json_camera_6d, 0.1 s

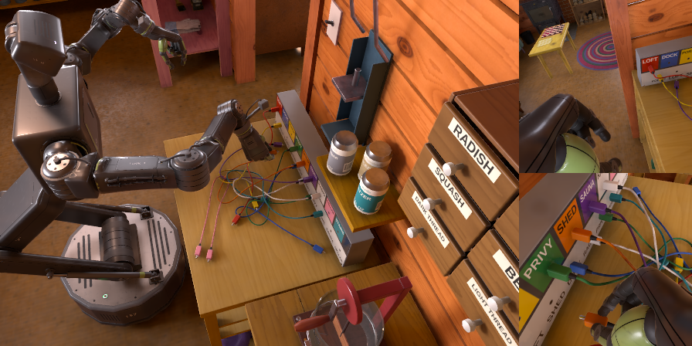R 36 -70 1409, 41 16 90, 32 90 -30, 1, tips 17 36 124, 17 60 125, 7 45 63, -10 43 56, -22 42 51. L -282 -374 1409, 18 83 52, -86 39 -33, 12, tips 15 -27 124, 15 -66 125, 6 -43 74, -10 -40 66, -21 -40 59. Base. Camera 1125, 1 -62 -78
{"right": {"position": [0.036, -0.070, 1.409], "rotation": [0.855, -0.413, -0.313, 0.323, 0.897, -0.302], "gripper": 0.001, "thumb": [0.017, 0.036, 0.124], "index": [0.017, 0.060, 0.125], "middle": [0.007, 0.045, 0.063], "ring": [-0.010, 0.043, 0.056], "little": [-0.022, 0.042, 0.051]}, "left": {"position": [-0.282, -0.374, 1.409], "rotation": [0.474, 0.394, -0.788, -0.862, 0.387, -0.326], "gripper": 0.012, "thumb": [0.015, -0.027, 0.124], "index": [0.015, -0.066, 0.125], "middle": [0.006, -0.043, 0.074], "ring": [-0.010, -0.040, 0.066], "little": [-0.021, -0.040, 0.059]}, "base": [0.000, 0.000, 0.000]}

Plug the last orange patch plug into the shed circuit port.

{"right": {"position": [0.060, -0.071, 1.418], "rotation": [0.852, -0.373, -0.367, 0.273, 0.916, -0.295], "gripper": 0.000, "thumb": [0.021, 0.063, 0.112], "index": [0.021, 0.033, 0.112], "middle": [0.007, 0.045, 0.063], "ring": [-0.010, 0.043, 0.056], "little": [-0.022, 0.042, 0.051]}, "left": {"position": [-0.282, -0.373, 1.409], "rotation": [0.474, 0.393, -0.788, -0.863, 0.387, -0.326], "gripper": 0.012, "thumb": [0.015, -0.027, 0.124], "index": [0.014, -0.066, 0.125], "middle": [0.006, -0.043, 0.074], "ring": [-0.010, -0.040, 0.066], "little": [-0.022, -0.040, 0.059]}, "base": [0.000, 0.000, 0.000]}
